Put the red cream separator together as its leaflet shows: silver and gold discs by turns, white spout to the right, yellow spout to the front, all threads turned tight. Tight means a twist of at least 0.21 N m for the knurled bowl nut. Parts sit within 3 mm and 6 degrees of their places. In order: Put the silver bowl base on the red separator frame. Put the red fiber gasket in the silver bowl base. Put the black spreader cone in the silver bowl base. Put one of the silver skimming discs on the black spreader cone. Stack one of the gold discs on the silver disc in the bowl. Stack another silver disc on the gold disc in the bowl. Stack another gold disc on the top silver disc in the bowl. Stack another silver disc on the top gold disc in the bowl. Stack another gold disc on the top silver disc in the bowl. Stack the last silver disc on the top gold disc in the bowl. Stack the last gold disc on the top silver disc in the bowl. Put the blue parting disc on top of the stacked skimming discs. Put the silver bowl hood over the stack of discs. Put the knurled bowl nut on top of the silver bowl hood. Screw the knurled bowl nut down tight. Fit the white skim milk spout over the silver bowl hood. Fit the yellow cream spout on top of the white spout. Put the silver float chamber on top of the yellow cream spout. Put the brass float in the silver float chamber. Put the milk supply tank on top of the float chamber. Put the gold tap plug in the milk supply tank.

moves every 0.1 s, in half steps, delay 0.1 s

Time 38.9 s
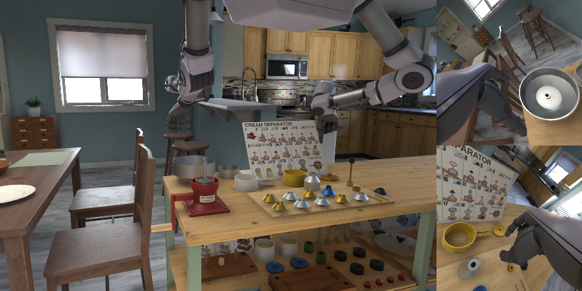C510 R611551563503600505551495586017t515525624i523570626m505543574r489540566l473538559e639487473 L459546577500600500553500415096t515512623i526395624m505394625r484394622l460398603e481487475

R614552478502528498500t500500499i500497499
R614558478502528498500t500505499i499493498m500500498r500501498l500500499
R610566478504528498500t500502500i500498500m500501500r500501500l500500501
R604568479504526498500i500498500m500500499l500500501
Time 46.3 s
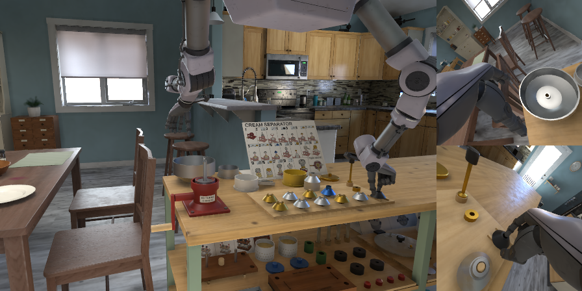C510 R651593527509599506584490553014t515528625i523571626m505544574r489540566l473538559e633489457 L459546577500600500553500415096t515512623i526395624m505394625r484394622l460398603e481487475

R500482500i500497500
Ri500497500
hold
hold
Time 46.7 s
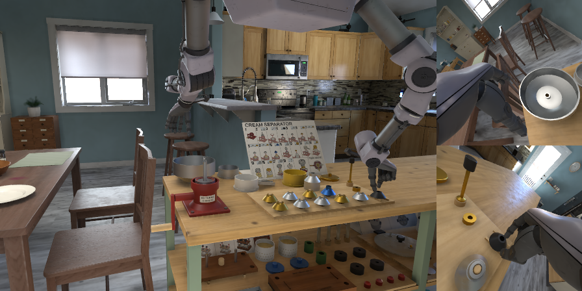C510 R651590527509599505584490553013t515528625i522567626m505544574r489540566l473538559e636486456 L459546577500600500553500415096t515512623i526395624m505394625r484394622l460398603e481487475

hold
Rt500496501i501505501
Rt500484502i502518502
Rt500470501i503531501
Rt500466498i503532498
Rt500474496i502521496
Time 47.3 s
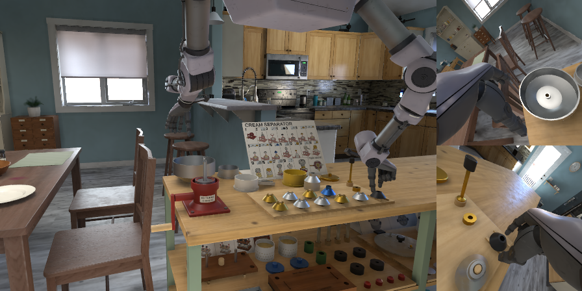C510 R651590527509599505584490553035t515513627i524583629m505544574r489540566l473538559e636487456 L459546577500600500553500415096t515512623i526395624m505394625r484394622l460398603e481487475

hold
hold
hold
R505494505500514504500t500501501i500501500
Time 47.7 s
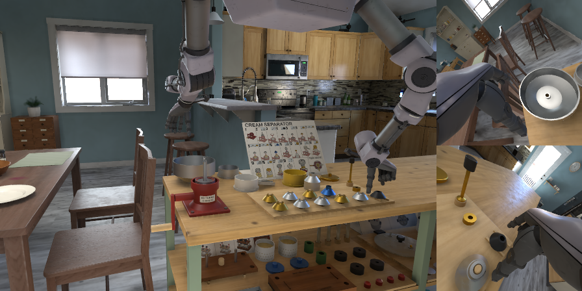C510 R651590527509599505584490553069t515488623i525601626m505544574r489540566l473538559e636487456 L459546577500600500553500415096t515512623i526395624m505394625r484394622l460398603e482487475

R509492509501530508500t500505502i500497500
R514494516502552514500t500508502i499494500
R516502518502564516500t500511501i499491499
R514510514504558514500t500511500i499491497
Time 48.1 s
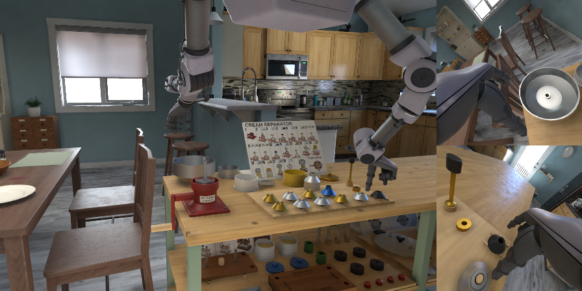C510 R653589529504600505594494535063t515492624i525597626m505544574r489540566l473538559e637487459 L459546577500600500553500415096t515512623i526395624m505394625r484394622l460398603e482487475

R511514511503542510500t500510497i499490493
R506512503500524504500t500509492i500494494
Rt500507492i500495493
Rt500504493i500497494
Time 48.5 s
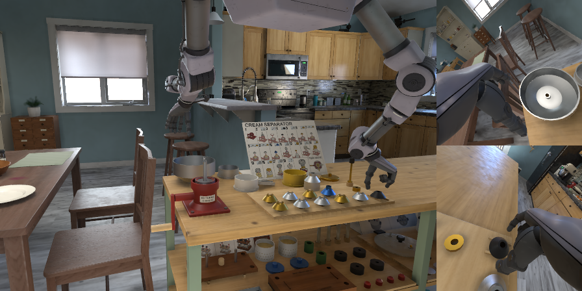C510 R655592531498600507600501504043t515506622i524584620m505544574r489540566l473538559e636489466 L459546577500600500553500415096t515512623i526395624m505394625r484394622l460398603e482487475

Rt500503497i500499500
Rt500507499i499493499m500500499r500500499l500500499
Rt500501498i500499498m500500501r500500501l500500501
Rt500503500i500496499m500500499r500500499l500500499
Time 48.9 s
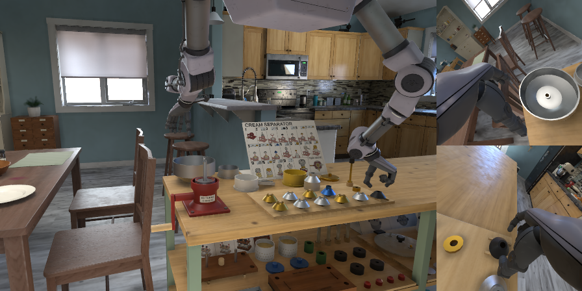C510 R655592531499600507600501503036t515512616i524581617m505544574r489540566l473538559e635489466 L459546577500600500553500415096t515512623i526395624m505394625r484394622l460398603e482487475

Rt500508498i499493498m500500497r500500498l500500498
Rt500498499i500502500m500499500r500499500l500500499
Rm500500501r500500501l500500501
Rt500494499
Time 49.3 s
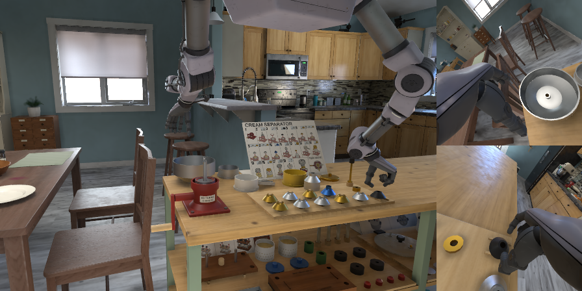C510 R655592531499600507600501503026t515518614i523574615m505544572r489540565l473538558e635489466 L459546577500600500553500415096t515512623i526395624m505394625r484394622l460398603e481487475

hold
hold
R500510500500490500500
R500522500500482500500
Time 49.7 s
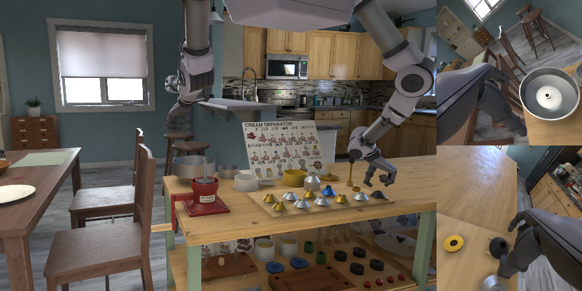C510 R655592531499600507600501503035t515512613i524581615m505544574r489540566l473538559e635489466 L459546577500600500553500415096t515512623i526395624m505394625r484394622l460398603e481487475

R500540498500486500500
R500552500
R500542502
R500522500t500502498i500499498
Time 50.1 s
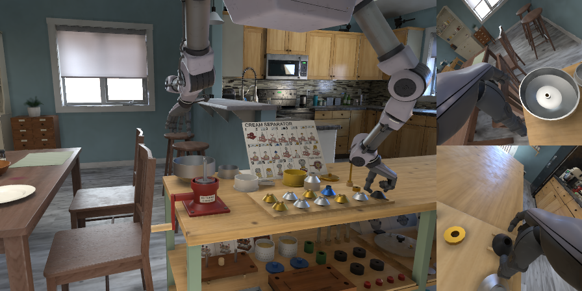C510 R655599531498600506599501512035t515512613i524581615m505544574r489540566l473538559e630493467 L459546577500600500553500415096t515512623i526395624m505394625r484394622l460398603e482487475

R502508500t500505495i500496495
R500508500i500496495
R500508500t500504497i500496497
R500506500t500500501i500499500
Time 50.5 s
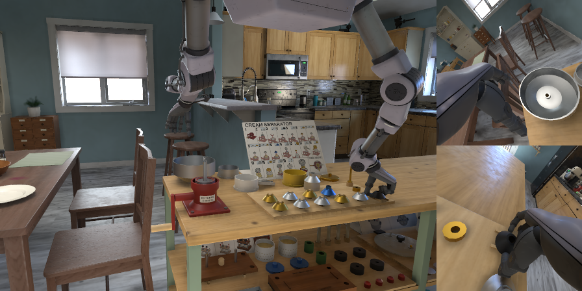C510 R655602531498600507599501512030t515515609i524578611m505544574r489540566l473538559e627496468 L459546577500600500553500415096t515512623i526395624m505394625r484394622l460398603e482487475

R500508498t500500501m500499500r500500499l500500499
Rm500500499r500500498
Rl500500498
hold
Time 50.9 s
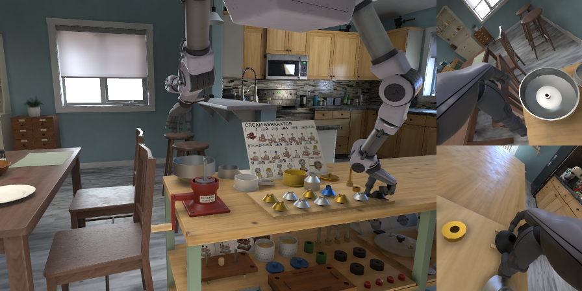C510 R655603531498600507599501512031t515515610i524577610m505544572r489540565l473538559e627496469 L459546577500600500553500415096t515512623i526395624m505394625r484394622l460398603e482487475

Rr500500499
hold
Rt500502500i500499500
R498502498t500504500i500496500m500500498r500500498l500501499
R498498498m500500497l500501498
R498496500t501504499i500496499r500501498
R500490500m500500498r500501498l500500498
R500480500
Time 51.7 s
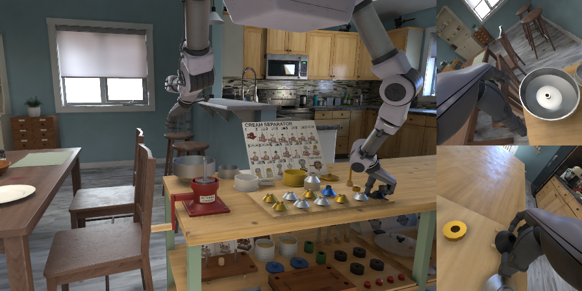C510 R655603531498600507599501511029t515516610i524576610m505544569r489540562l473539556e627496468 L459546577500600500553500415096t515512623i526395624m505394625r484394622l460398603e481487475

R496468502t500505498i500496498m500500499
R470454516502494500500r500500499
R440444534502488502500t500504499
R409444548502482502500t501505499i500494499
